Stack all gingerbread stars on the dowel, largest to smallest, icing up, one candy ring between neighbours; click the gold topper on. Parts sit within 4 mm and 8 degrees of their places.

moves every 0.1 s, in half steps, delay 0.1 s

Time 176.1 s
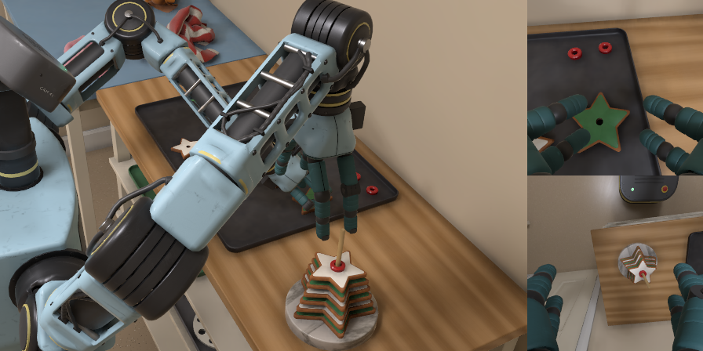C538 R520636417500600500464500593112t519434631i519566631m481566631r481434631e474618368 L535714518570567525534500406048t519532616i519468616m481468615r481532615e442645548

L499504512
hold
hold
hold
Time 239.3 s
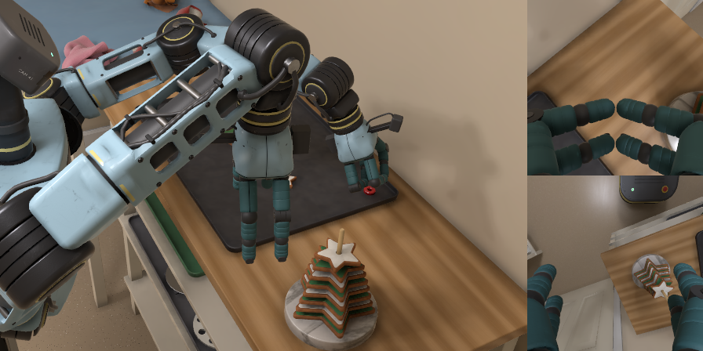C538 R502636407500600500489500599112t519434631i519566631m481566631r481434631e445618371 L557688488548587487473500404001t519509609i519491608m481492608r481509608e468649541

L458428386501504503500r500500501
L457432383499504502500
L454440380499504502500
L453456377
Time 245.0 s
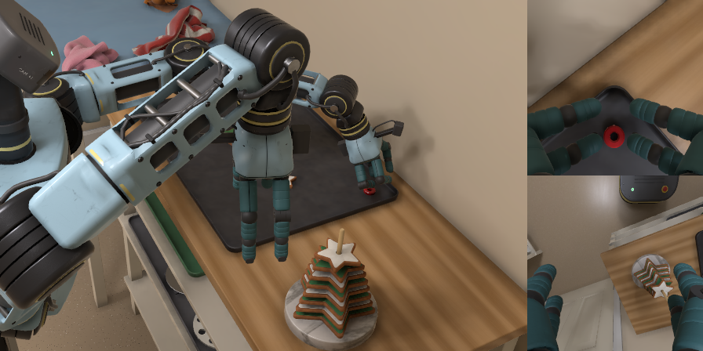C538 R502636407500600500489500599112t519434631i519566631m481566631r481434631e445618371 L571719530550585488476500403022t519519609i519481609m481481609r481519609e468667552

L495512502
L492524503
L492534503
L493534501
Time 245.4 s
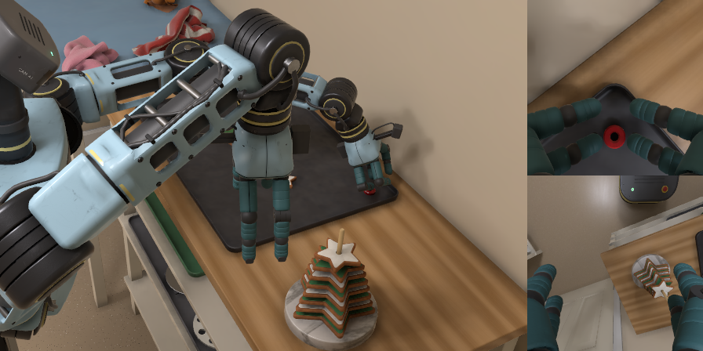C538 R502636407500600500489500599112t519434631i519566631m481566631r481434631e445618371 L571722530550586488476500403022t519519609i519481609m481481609r481519609e468668553

L496524500
hold
hold
hold
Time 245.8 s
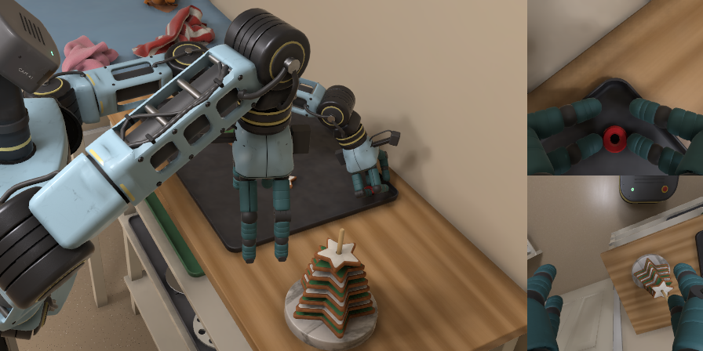C538 R502636407500600500489500599112t519434631i519566631m481566631r481434631e445618371 L570726530550586488476500403022t519519609i519481609m481481609r481519609e468669553

hold
L498498499t500495500i500505500m500505500r500495500
L501498498
Lt500495500i500505500r500495500
Lt500495500i500505500m500500501r500499500
Lt500495500i500505500m500499500r500501500
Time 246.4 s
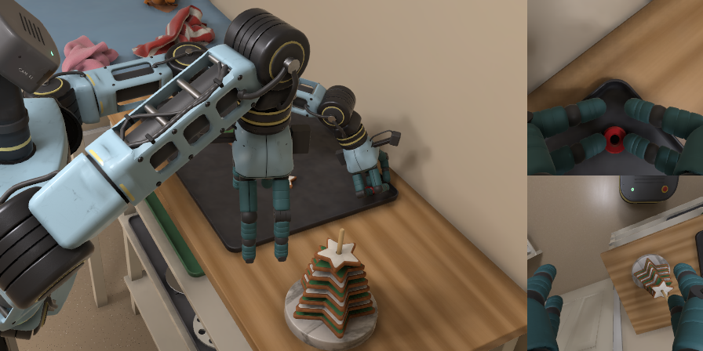C538 R502636407500600500489500599112t519434631i519566631m481566631r481434631e445618371 L571725530550586488476500403013t519515609i519485609m481485609r481515609e468670553

Lt500500499i500501499m500502499r500497498
L497498501t500500498i500502498m500505497r500495497
L497492501
L498474499t500498499i500503498m500506497r500494497
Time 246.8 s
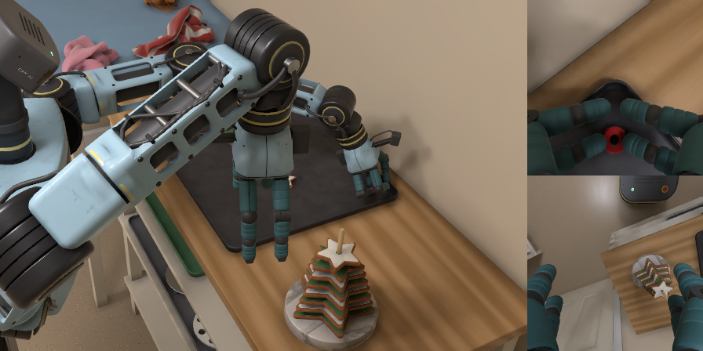C538 R502636407500600500489500599112t519434631i519566631m481566631r481434631e445618371 L571725530550586488476500403007t519512608i519489608m481485609r481514609e468670553

L496452494m500506497r500494497
L488426471t500498500i500503499m500507497r500493497
L478410443501502503500t500498499i500503498r500493496
L468404414m500508496
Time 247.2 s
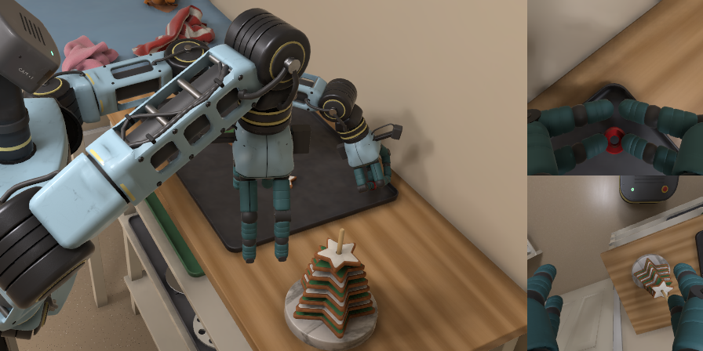C538 R502636407500600500489500599112t519434631i519566631m481566631r481434631e445618371 L571721530550585488476500403003t519510607i519491607m481486609r481514609e468667553

L462410392501504503500i500501499r500493495
L459416379
L456418374501504503500e504446458
L454418375e507446451
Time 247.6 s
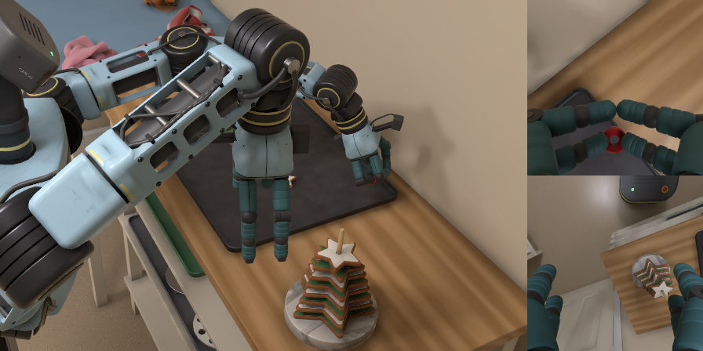C538 R502636407500600500489500599112t519434631i519566631m481566631r481434631e445618371 L566705514550586487475500403000t519509606i519493605m481486609r481513609e467659551

L455418373500504504500e506448442
L455420373
L456420374500504504500
L456420374
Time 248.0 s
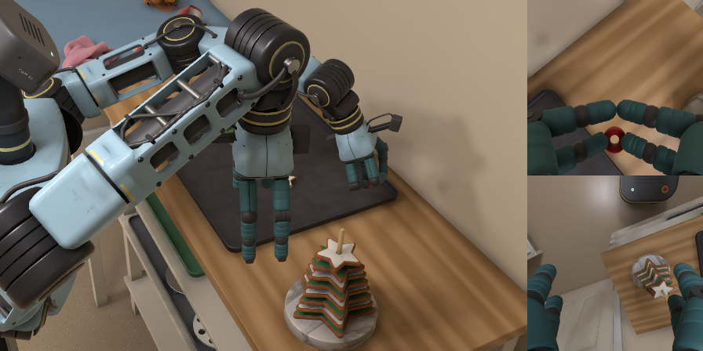C538 R502636407500600500489500599112t519434631i519566631m481566631r481434631e445618371 L559693494548587487473500404000t519509606i519493605m481486609r481513609e468650543

L456420376501504503500
L455424373
L453430371499504502500
L453444366
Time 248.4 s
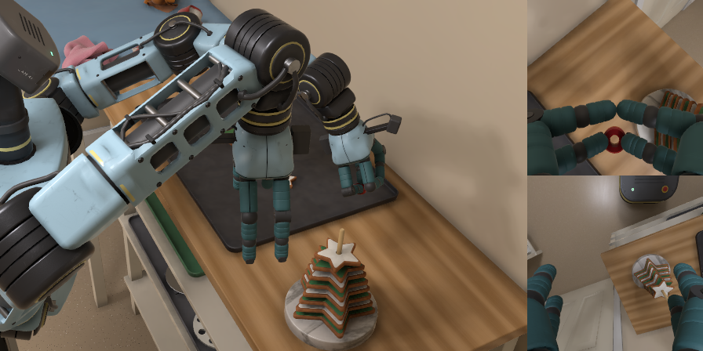C538 R502636407500600500489500599112t519434631i519566631m481566631r481434631e445618371 L552680474546588487472500404000t519509606i519493605m481486609r481513609e469644531

L451464366499504502500
L456482380
L464496403
L476502438
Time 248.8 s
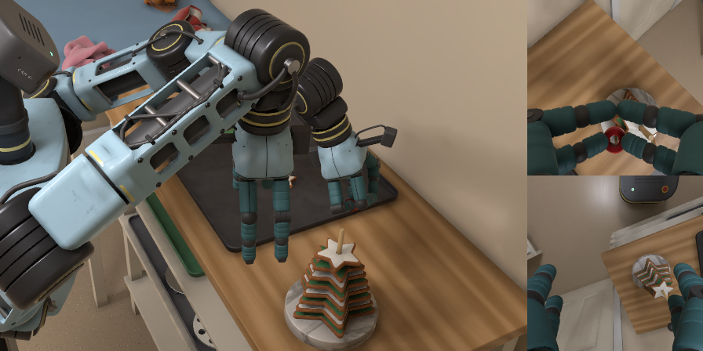C538 R502636406500600500489500599112t519434631i519566631m481566631r481434631e445618371 L545673453545588486470500405000t519509606i519493605m481486609r481513609e468641515

L487502469
hold
hold
hold
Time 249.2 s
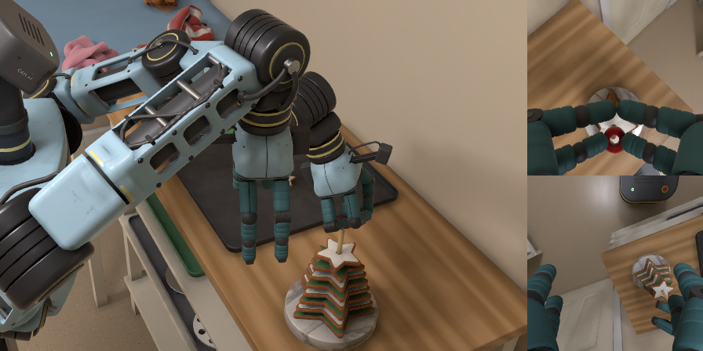C538 R502636406500600500489500599112t519434631i519566631m481566631r481434631e445618371 L543674445545588486470500405000t519509606i519493605m481486609r481513609e467642509

hold
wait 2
L496500505
hold
hold
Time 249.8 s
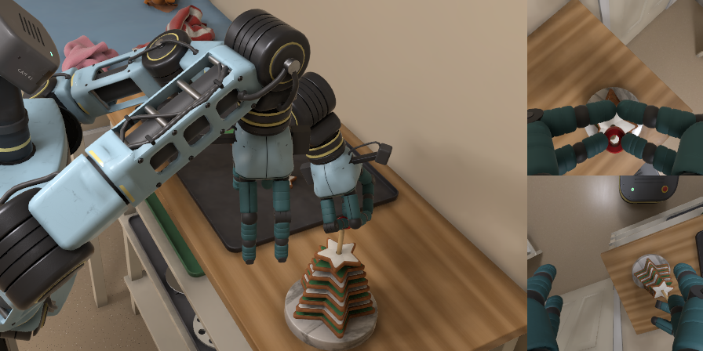C538 R502636406500600500489500599112t519434631i519566631m481566631r481434631e445618371 L543674445545588486470500405000t519509606i519493605m481486609r481513609e467642509

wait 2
L497500503
L496504505
L496508505
L496512505501500503500
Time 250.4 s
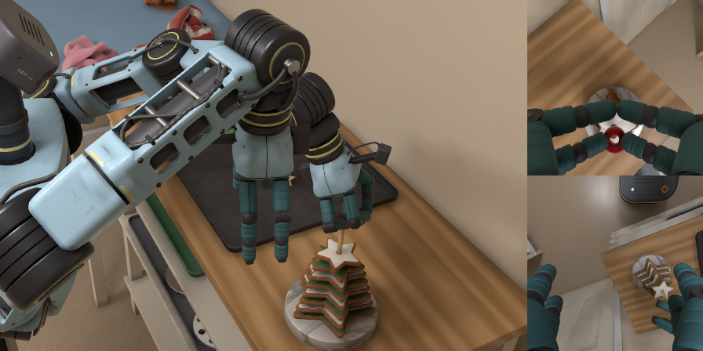C538 R502636406500600500489500599112t519434631i519566631m481566631r481434631e445618371 L542674446545588486470500405000t519509606i519493605m481486609r481513609e467641509

L496512505
L496512505
L497512503500500500500
L497512503
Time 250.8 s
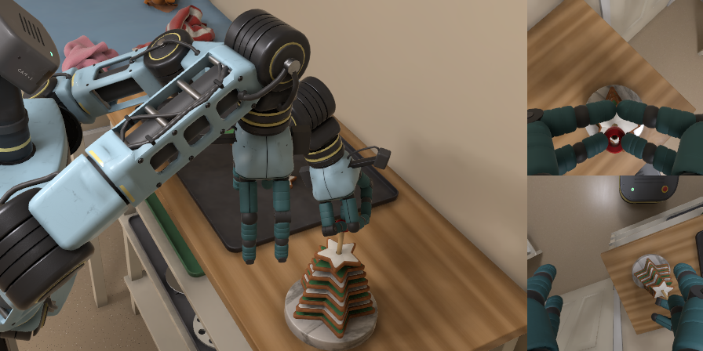C538 R502636406500600500489500599112t519434631i519566631m481566631r481434631e445618371 L542676446544589486470500405000t519509606i519493605m481486609r481513609e468642510

L497512503
L497510503
L497512503
L497512501m500507495
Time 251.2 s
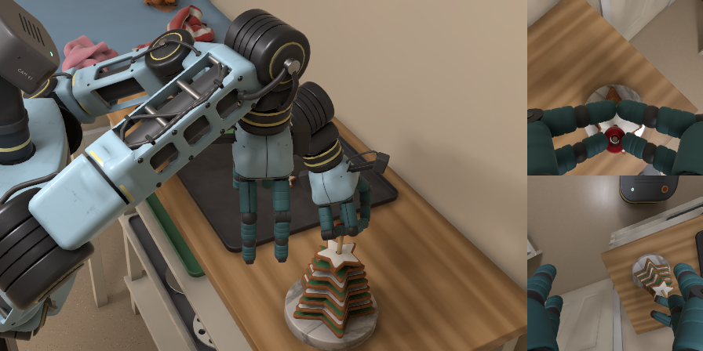C538 R502636406500600500489500599112t519434631i519566631m481566631r481434631e445618371 L542678446544589486470500405000t519509606i519493605m481486609r481513609e468643511

L497510501
hold
hold
hold
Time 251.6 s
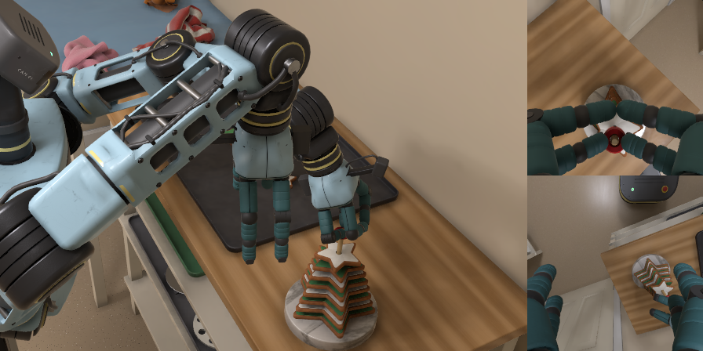C538 R502636406500600500489500599112t519434631i519566631m481566631r481434631e445618371 L542680446544589486470500405000t519509606i519493605m481486609r481513609e468643511

hold
L497518503
L497536503
L497552503
L497554503
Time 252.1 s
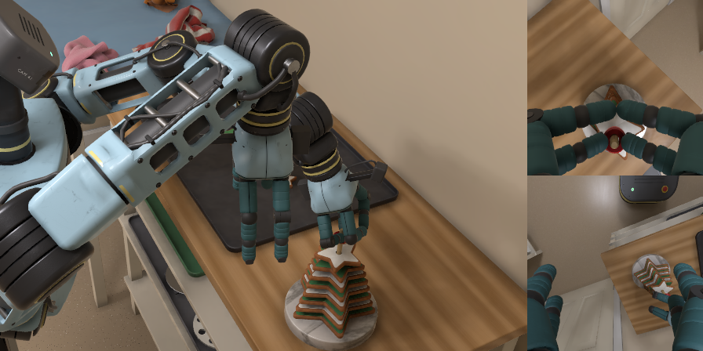C538 R502636406500600500489500599112t519434631i519566631m481566631r481434631e445618371 L542683446544589486470500405000t519509606i519493605m481486609r481513609e469644512

L497538503
hold
hold
hold
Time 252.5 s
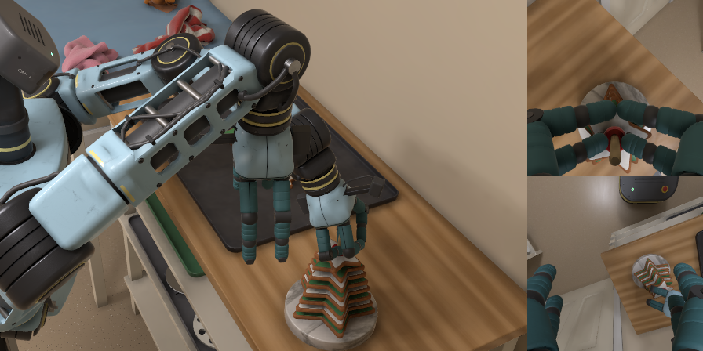C538 R502636406500600500489500599112t519434631i519566631m481566631r481434631e445618371 L542689446544589486470500405000t519509606i519493605m481486609r481513609e470646514

hold
L485480505
L469460513499500497500t500504502i500496502m500503498r500497498e487468521
L436452530499496497500t500512504i500487505m500494501r500506501
